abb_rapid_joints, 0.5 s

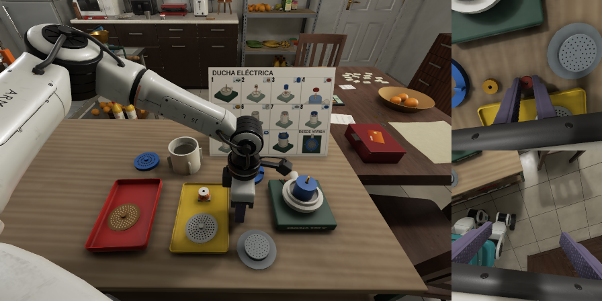R joints 7 137 24 105 -35 101 -152, 301 -322 404, 0 0 -100, 0 -100 0, 128. L joints 102 31 -122 102 -84 64 0, 443 147 13, -1 0 -100, -92 -39 0, 22. Torso joints 371. Base. Head 27 41. Camera 145 38 509, 67 34 -65, 45 -89 0
T_ROB_R: MoveAbsJ [7.5,136.8,23.7,104.8,-35.4,101.2,-152.2], vmax, fine, tool0;
T_ROB_R: g_MoveTo 128.0;
T_ROB_L: MoveAbsJ [102.4,31.0,-121.8,102.2,-83.9,63.6,0.0], vmax, fine, tool0;
T_ROB_L: g_MoveTo 22.1;
Set_torso [371.4];
Set_base [0.0,0.0,0.0];
Set_head [26.9,40.9];

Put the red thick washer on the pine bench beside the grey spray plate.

T_ROB_R: MoveAbsJ [7.5,136.9,23.7,104.7,-35.4,101.2,-152.2], vmax, fine, tool0;
T_ROB_L: MoveAbsJ [102.4,31.4,-121.8,102.7,-84.2,63.1,0.0], vmax, fine, tool0;
T_ROB_L: g_MoveTo 52.1;
Set_base [-0.1,0.0,0.0];
